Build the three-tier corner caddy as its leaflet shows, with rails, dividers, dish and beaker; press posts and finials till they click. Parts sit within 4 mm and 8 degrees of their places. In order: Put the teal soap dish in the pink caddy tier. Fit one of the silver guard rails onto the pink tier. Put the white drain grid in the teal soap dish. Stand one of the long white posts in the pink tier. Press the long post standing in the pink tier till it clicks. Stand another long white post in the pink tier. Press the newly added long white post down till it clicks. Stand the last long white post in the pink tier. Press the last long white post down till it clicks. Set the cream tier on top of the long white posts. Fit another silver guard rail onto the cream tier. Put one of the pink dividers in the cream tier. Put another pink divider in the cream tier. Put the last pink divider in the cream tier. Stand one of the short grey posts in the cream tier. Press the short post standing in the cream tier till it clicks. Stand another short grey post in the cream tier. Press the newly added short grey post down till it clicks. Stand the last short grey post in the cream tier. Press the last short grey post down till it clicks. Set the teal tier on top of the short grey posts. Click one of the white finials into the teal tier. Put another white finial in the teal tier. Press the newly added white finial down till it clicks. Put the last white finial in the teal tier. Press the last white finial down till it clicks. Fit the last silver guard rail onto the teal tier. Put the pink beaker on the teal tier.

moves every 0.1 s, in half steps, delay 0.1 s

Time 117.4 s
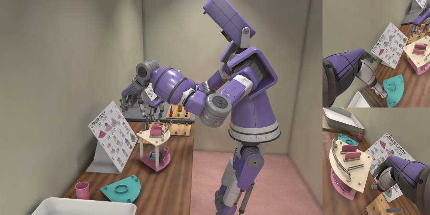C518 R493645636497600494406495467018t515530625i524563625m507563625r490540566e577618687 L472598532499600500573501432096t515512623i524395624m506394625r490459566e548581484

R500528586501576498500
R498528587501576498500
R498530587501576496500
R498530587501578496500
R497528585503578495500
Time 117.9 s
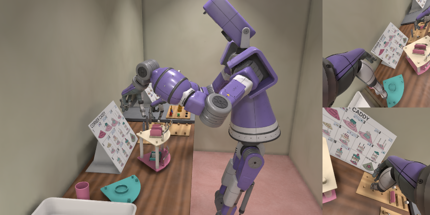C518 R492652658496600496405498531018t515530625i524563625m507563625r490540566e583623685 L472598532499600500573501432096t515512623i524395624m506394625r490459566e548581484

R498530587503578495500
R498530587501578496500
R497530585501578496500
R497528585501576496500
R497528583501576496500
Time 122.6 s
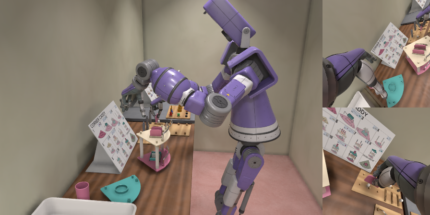C518 R494648656500600501401500512000t515540625i524554626m507555625r490543555e581620687 L472597532500600500573500432096t515512623i524395624m506394625r490459566e547581485

R500460422498424500500
R501460424498424500500
R501462424498426499500
R500462422498426499500
R500460420498424500500
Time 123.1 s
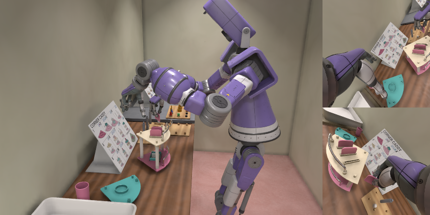C518 R495638634500600501418501443000t515540625i524554626m507555625r490543555e570614687 L472597532500600500573500432096t515512623i524395624m506394625r490459566e547581485

R500460422496424501500
R499462426498428499500
R500468430498432499500
R500500440498442500500
R500532457500458500500
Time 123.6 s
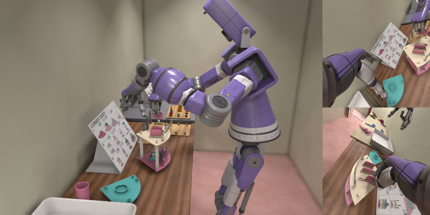C518 R495629614500600500472500404000t515540625i524554626m507555625r490543555e554608676 L472597532500600500573500432096t515512623i524395624m506394625r490459566e547581485

R500542475500476500500
R500540492
R500524500
hold
R500502500
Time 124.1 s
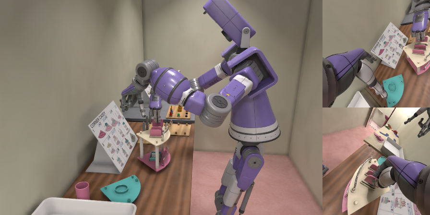C518 R495638609500600500487500401000t515540625i524554626m507555625r490543555e553610673 L472597532500600500573500432096t515512623i524395624m506394625r490459566e547581485

Rt502513495i498494497m499495498
hold
hold
R500512502495504497500
R501524504491506496500
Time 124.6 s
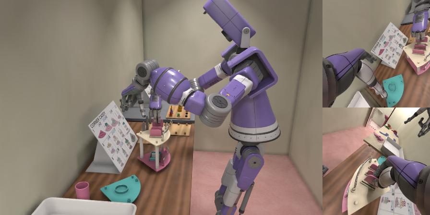C518 R495638609500600500487500401000t515541624i523555625m506555625r490543555e554610673 L472597532500600500573500432096t515512623i524395624m506394625r490459566e548581485

R501526504
R500526502
R500524500
R500520498
R500510498
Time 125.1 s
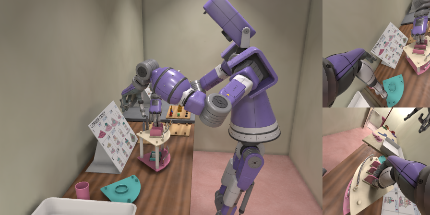C518 R495645610502600496485497401000t515541624i523555625m506555625r490543555e556613673 L472597532500600500573500432096t515512623i524395624m506394625r490459566e547581485

hold
hold
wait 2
Rt501506498i500497499m500497499
R500500500t500501500i500499500m500499500
Rt500499500i500501500m500501500
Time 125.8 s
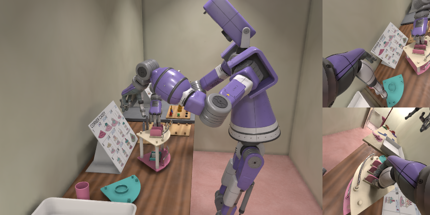C518 R495646610501600496485496401000t515540624i524555625m506555625r490543555e556613673 L472597532500600500573500432096t515512623i524395624m506394625r490459566e547581485

Rt500499500i500502500m500502500
Rt500498500i500503500m500503500 L500500500
Rt500498500i500503500m500503500
R500498500t500493500i500506500m500506500r500498504
Ri500504500m500504500r500497506
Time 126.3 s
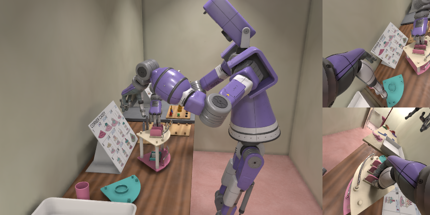C518 R495646610502600496485497401006t515538625i524558625m506558626r490543555e556613673 L472597532500600500573500432096t515512623i524395624m506394625r490459566e548581485

Rr500498507
Ri500501500r500499506
Rr500500505
R500488500
R500468500
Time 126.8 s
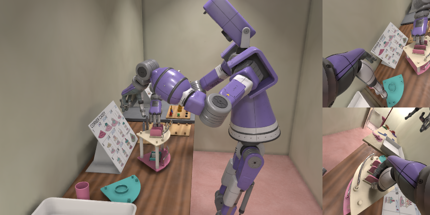C518 R495645610502600496485497401016t515532625i524562625m506562626r490541565e556613673 L472598532500600500573500432096t515512623i524395624m506394625r490459566e548581485

R497448507500502500500
R493434516500506498500
R487446532500512500500t500495500i500505500m500505500
R480482556502518500500t500492500i500508500m500508500
R472512581502526500500
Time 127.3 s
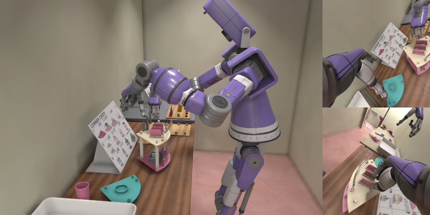C518 R493632615501600496478497402020t515529625i524564625m506564626r490541566e555608678 L472598532500600500573500432096t515512623i524395624m506394625r490459566e548581485

R465530596502532500500
R461538606502534500500
R461538606502536500500
R460540610502536501500
R461538608502536501500
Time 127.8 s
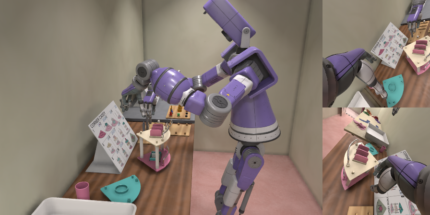C518 R483641643501600497449498414031t514524625i524570625m506570626r490541566e562608686 L472598532500600500573500432096t515512623i524395624m506394625r490459566e548581485

R461540606504536499500
R462540603504534501500
R466538592502532501500
R473540576502526501500
R480538548502516501500
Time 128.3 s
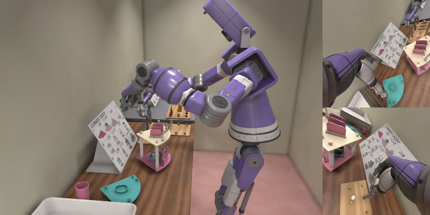C518 R474651669501600499426500433031t514524625i524570625m506570626r490541566e563606688 L472598532500600500573500432096t515512623i524395624m506394625r490459566e548581485

R489540525502508501500
R497530507
R500516500
hold
hold
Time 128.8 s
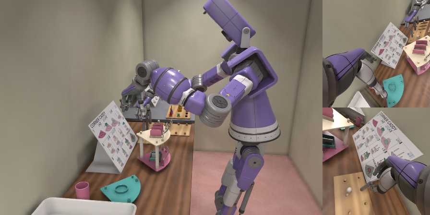C518 R471659676500600500421500439031t514524625i524570625m506570626r490541566e562607687 L472597532500600500573500432096t515512623i524395624m506394625r490459566e548581485

hold
hold
R500518500500502500500
R500538500
R500552500
R500554502t501505500i500497500m500497500
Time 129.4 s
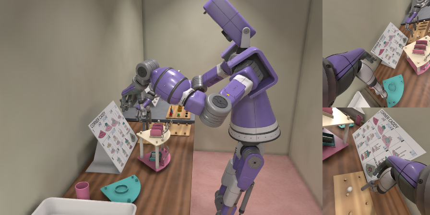C518 R471665675500600500420500440031t514524625i524570625m506570626r490541566e561609684 L472598532500600500573500432096t515512623i524395624m506394625r490459566e548581485

R500546500t501507500i500495500m500494500
R500532500i500495500
R500516500t500506500i500495500m500494500
Rt500505500i500495500m500494500
Rt500505500i500495500m500494500
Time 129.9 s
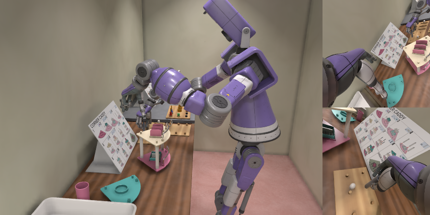C518 R471674676500600500420500440017t515531625i524564625m506563626r490541566e560610681 L472597532500600500573500432096t515512623i524395624m506394625r490459566e548581485

Rt500505500i500495500m500494500
Rt500500499i500495500m500499499
Ri500494500m500500499
Rt500507498i499498499m500496498
Rt501514497i499498499m500493498r500500498
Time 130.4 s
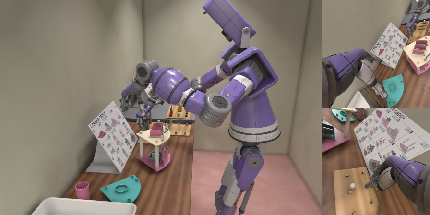C518 R471674676500600500420500440013t515531625i524558626m506560626r490541566e560610681 L472598532500600500573500432096t515512623i524395624m506394625r490459566e548581485

Rt501512498i499500499m500495499r500500497
R500490500t501511497i499497499m500494498
R500478500t501511497i499495498m500493497r500500497
R500458500i499494498m500492497r500500497
R500440500
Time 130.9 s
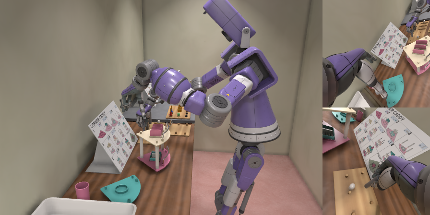C518 R471670676500600500420500440010t516534625i524560626m507560626r490541562e561610683 L472598532500600500573500432096t515512623i524395624m506394625r490459566e548581485

R500412500t500512496r500500497
R501388494
R503380479500498498500t500513496m499492496r500501497
R508384457t501515496i499494498m499491496
R515406425500494498500t501516495i499493498m499490496r500501498
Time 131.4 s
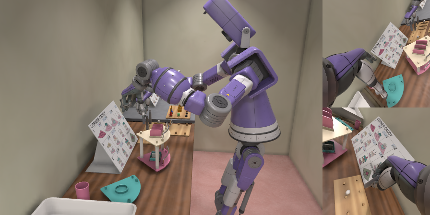C518 R472646674500600500421500439010t516534625i524559625m507560626r490541558e562605689 L472597532500600500573500432096t515512623i524395624m506394625r490459566e548581485

R522434398500492500500r500501498e491494498
R524450383498492500500
R526460383498490499500m499490495r500501499
R525464377498490499500
R525464377500490500500
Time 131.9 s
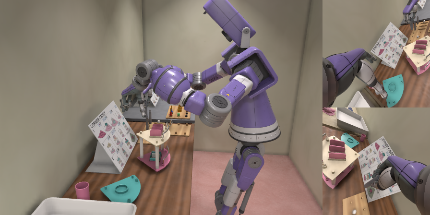C518 R478628647500600500425500434010t516535625i524559626m506559626r490543556e560603688 L472598532500600500573500432096t515512623i524395624m506394625r490459566e547581485

R526464381500490500500
R527464379498490499500
R526466381498492499500
R526466381500492500500
R527464377500490500500t500513495i499495498m500492496
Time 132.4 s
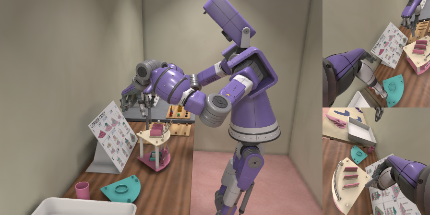C518 R486617610501600500431500427009t516535625i524559626m505559626r490543556e547603671 L472597532500600500573500432096t515512623i524395624m506394625r490459566e547581485

R525466379500490500500t500512496i499496498
R524476383498492500500t500511497m501493497
R524494390498492500500
R518538418500494500500t500512496
R512572448500496500500
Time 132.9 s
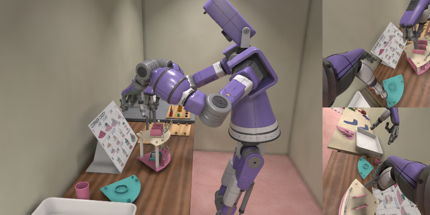C518 R492612578500600500438500422010t516534625i524559625m507559626r490543556e540602652 L472598532500600500573500432096t515512623i524395624m506394625r490459566e547581485

R507574476t500514496m499492497
R501550496t500515496i499495499m499491496
R500528500t501515495
R500512500t500513496
Rt500511496i499496498m500492496
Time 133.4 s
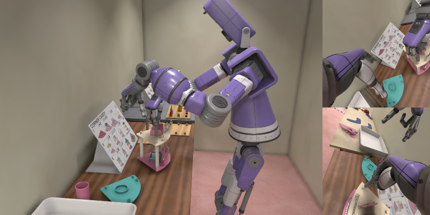C518 R494626573501600500438501421010t516535625i524559626m506559626r490543556e544608651 L472597532500600500573500432096t515512623i524395624m506394625r490459566e548581485

hold
hold
Ri499497499
hold
hold
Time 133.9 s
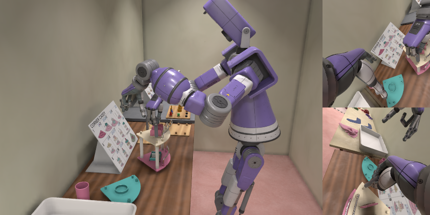C518 R493626573501600500438500421010t516534625i524559625m507559626r490543556e544608651 L472598532500600500573500432096t515512623i524395624m506394625r490459566e548581485

R504508501503500503500
R507516503508500506500
R504516501
R502514500
R500518500
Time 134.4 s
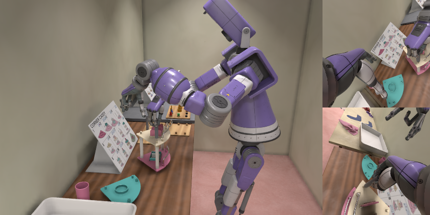C518 R494629574498600503438501421010t516534625i524559625m507559626r490543556e545609651 L472598532500600500573500432096t515512623i524395624m506394625r490459566e548581485

R500520500
R500520500
R500514500
R500508500
hold
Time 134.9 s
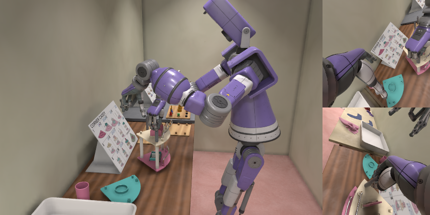C518 R494634574498600503438501421010t516534625i524559625m507559626r490543556e546610651 L472598532500600500573500432096t515512623i524395624m506394625r490459566e548581485

hold
hold
R500504500t500506499i500498500m499496499
R500508500t500501500i500499500m500499500
Rt500499500i500501500m500501500
R500500500t500498500i500502500m501502500
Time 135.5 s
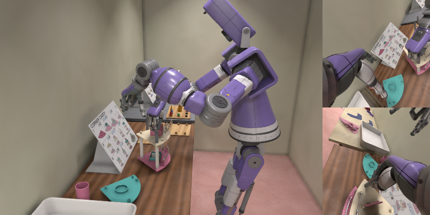C518 R494635574498600503438501421011t516533625i524559625m506560626r490543556e546611651 L472598532500600500573500432096t515512623i524395624m506394625r490459566e548581485

R500480500i500503500m500502500
R500458500t500498500i500503500m500503500
R500446498t500492499i500509500m500508499r500499504
R497446497t500493499i500507500r500499505
R491466486r500499506
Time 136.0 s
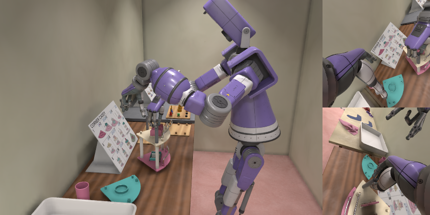C518 R494627574498600503438501421019t515530625i524564625m507564626r490543556e544608651 L472597532500600500573500432096t515512623i524395624m506394625r490459566e548581485

R482488475r500499506
R482506477m499500500r500499505
R488516484r500499504
R494522491
R500526498
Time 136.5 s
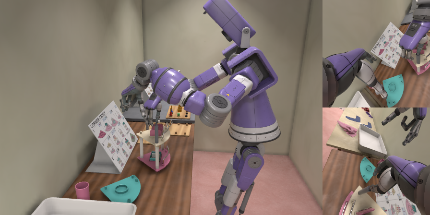C518 R491624569498600503438501421029t515525624i524569625m506569625r490541565e541605645 L472597532500600500573500432096t515512623i524395624m506394625r490459566e548581485

R500526502t500499501
hold
R499524502
Rt502498502
Rt503498502
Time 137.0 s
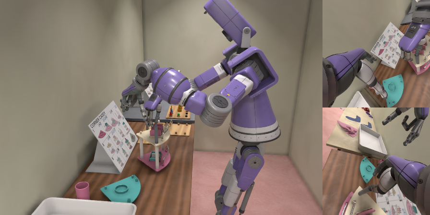C518 R491625568498600504439501421028t513526623i524569625m506569625r490541566e541605645 L472598532500600500573500432096t515512623i524395624m506394625r490459566e548581485

R499520504t503497502
R499502504
R497482505t503498501
R497468513499502502500
R497466530499504502500i500501500m500501500
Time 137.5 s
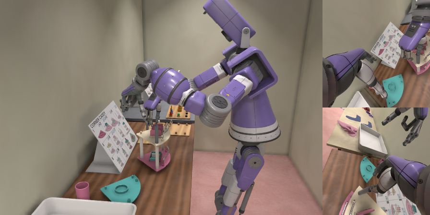C518 R490622569498600504438502421032t516522625i524569625m506569625r490541566e540603646 L471598532500600500573500432096t515512623i524395624m506394625r490459566e547581485

R495490557498508500500t499501499
R491516578498514500500
R488532599500518500500
R486536616500518498500
R487538620498518499500
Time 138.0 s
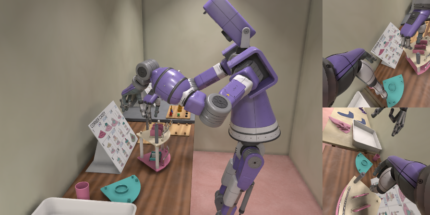C518 R488624589498600503429501429032t515523624i524570625m506570625r490541566e546607662 L472597532500600500573500432096t515512623i524395624m506394625r490459566e548581485

R485538623500520500500
R487538620500520500500
R486536618500520498500
R485538621500520498500
R485538623500520500500
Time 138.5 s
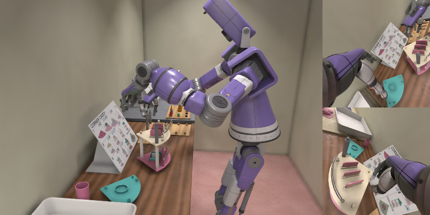C518 R484634623499600502417500444032t515523624i524570625m506570625r490541566e560610681 L472597532500600500573500432096t515512623i524395624m506394625r490459566e548581485

R487538620500520500500
R485538623500520500500
R485538623498520500500
R487538622500520500500
R486538618500520500500
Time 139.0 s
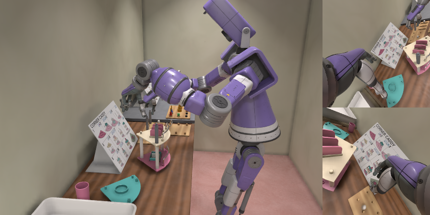C518 R480644656499600501408500460032t515523624i524570625m506570625r490541566e571609693 L472597532500600500573500432096t515512623i524395624m506394625r490459566e548581485

R485536621500520500500
R486536618500520500500
R486536616500520500500
R488536618500520500500
R488532606500518500500
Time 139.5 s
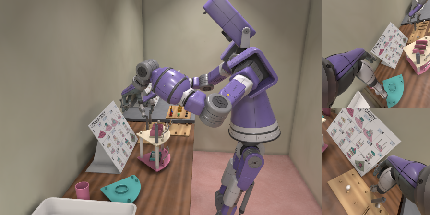C518 R477653686500600500403500476032t515523624i524570625m506570625r490541566e574607696 L472597532500600500573500432096t515512623i524395624m506394625r490459566e548581485

R490524580500514502500
R493516551500508502500
R498508525
hold
hold
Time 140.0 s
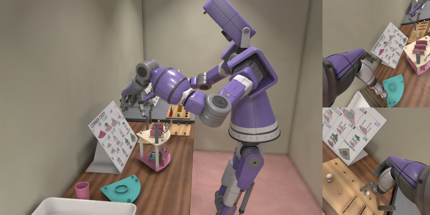C518 R475659705500600499401499487032t515523624i524570625m506570625r490541566e571605696 L472597532500600500573500432096t515512623i524395624m506394625r490459566e548581485

R500502498
hold
hold
hold
R500518500
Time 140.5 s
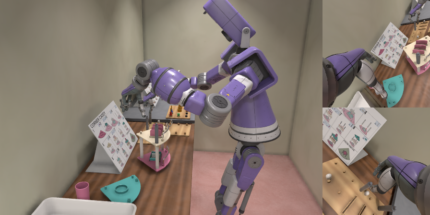C518 R475659705499600500401499487032t515523624i524570625m506570625r490541566e571605696 L472597532500600500573500432096t515512623i524395624m506394625r490459566e548581485

R502538500500502498500
R503552497
R502556500t500503500i499497500m500498500
R502548500t500505500i499495500m500495500
R500532500
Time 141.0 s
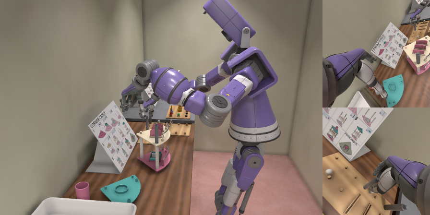C518 R475671705500600499401500488029t515525624i524569625m506569625r490541566e569608692 L472598532500600500573500432096t515512623i524395624m506394625r490459566e548581485

R500516500t500505500i500495500m500495500
Rt500504500i500495500m500495500
Rt499504500i500495500m500495500
Rt499504500i500495500m500495500
Rt500504500i500495500m500495500
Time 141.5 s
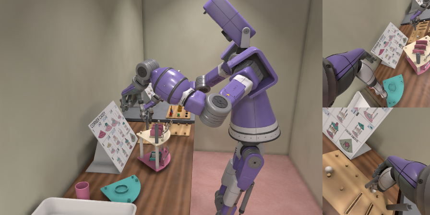C518 R475674705500600500401500488015t515531624i523561625m506561625r490541566e568609690 L472597532500600500573500432096t515512623i524395624m506394625r490459566e548581485

Rt500500499i500495500m500498500
R500502500t500502500i500499500
Rt501508498i500498499m500497499r500500499
R500498500t501514497i499496498m500495498r500500497
R500490500t501512497
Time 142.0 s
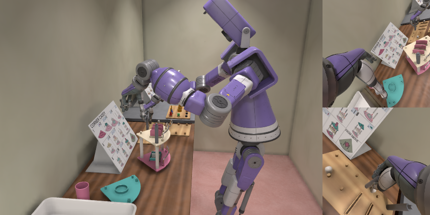C518 R475674705500600500401500488011t515533625i524558626m506559626r490541565e568609690 L472598532500600500573500432096t515512623i524395624m506394625r490459566e548581485

R500478500t501511497i499494498m500494497r500500497
R500462500m500493497r500500497e511486520
R500448498t501511496
R500442482t500512496r500500497
R499444459i499494498r500501497
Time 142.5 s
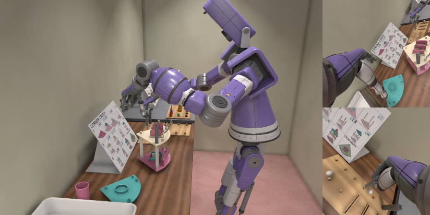C518 R475664704500600500401500488010t515533624i524558625m506559625r490541561e570607694 L472597532500600500573500432096t515512623i524395624m506394625r490459566e548581485

R498448429t501513496i498493498m499493497
R497458406t501515495m499492496r500501497
R495460392
R494456386i499493497r500501498
R496454384
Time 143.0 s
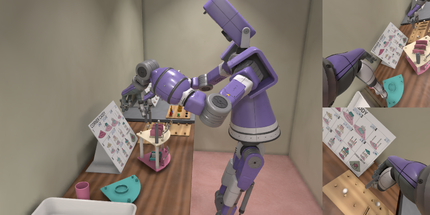C518 R474650678500600500401500488010t515534624i524558626m506559625r490542556e571608694 L472598532500600500573500432096t515512623i524395624m506394625r490459566e547581485

R495454382
R495456382
R495454382
R495454380
R496454384
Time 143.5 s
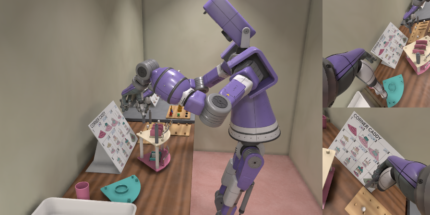C518 R473637645500600500401500488009t515534624i524557625m506559625r490543556e561610683 L472597532500600500573500432096t515512623i524395624m506394625r490459566e547581485

R497454382
R496456384
R495456382
R496458388
R497468408e461478439
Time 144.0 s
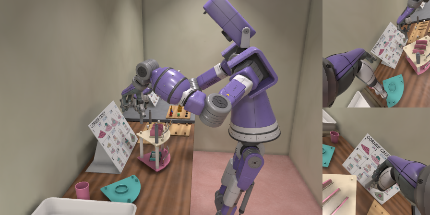C518 R472626616500600500401500488009t515534624i524557625m506559625r490543556e549608667 L472597532500600500573500432096t515512623i524395624m506394625r490459566e547581485

R497482427e472482451
R498510457500500500500e489498472
R499530480
R501522494
hold
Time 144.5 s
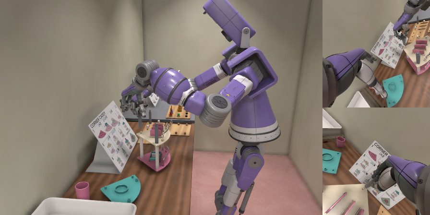C518 R472627603501600500401501488009t515534624i524557625m506559625r490543556e544607656 L472598532500600500573500432096t515512623i524395624m506394625r490459566e547581485

hold
hold
hold
R502512501500500502500
R504524501
R504528499
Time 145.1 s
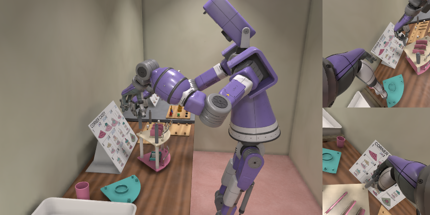C518 R472629603500600500401500488009t515534624i524557625m506559625r490543556e545608657 L472598532500600500573500432096t515512623i524395624m506394625r490459566e547581485

R502526500
R500522500
R500518502
R500510502
R500504500
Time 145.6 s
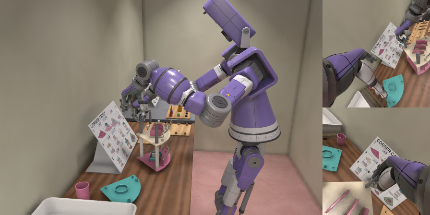C518 R472634603500600500401500488009t515534624i524557625m506559625r490543556e547610657 L472598532500600500573500432096t515512623i524395624m506394625r490459566e547581485

hold
hold
R500504500t500507498i499496499m500496499
R500506500t500501500i500499500m500499500
R500506500t500499500i500501500m500501500
R500500500t500499500i500502500m500502500
